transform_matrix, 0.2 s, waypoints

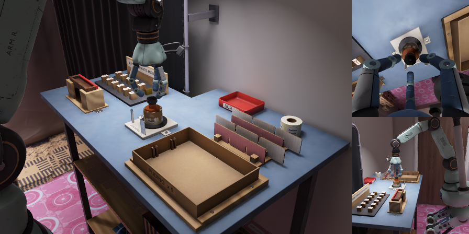R 424 173 118, -1 0 -100, -81 -58 0, 46, tips 0 -31 147, 27 16 146, -27 15 146. Base. Camera -21 -557 481, 52 71 -47, 80 -60 -3
matrix: 0.581 -0.814 -0.006 0.424 -0.814 -0.581 0.002 0.173 -0.005 0.004 -1.000 0.118; gripper: 0.046; thumb: 0.000 -0.031 0.147; index: 0.027 0.016 0.146; middle: -0.027 0.015 0.146
base: 0.000 0.000 0.000

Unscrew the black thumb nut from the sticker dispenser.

matrix: 0.590 -0.808 -0.005 0.424 -0.808 -0.590 0.002 0.173 -0.005 0.003 -1.000 0.103; gripper: 0.039; thumb: 0.000 -0.025 0.147; index: 0.022 0.013 0.146; middle: -0.022 0.012 0.146
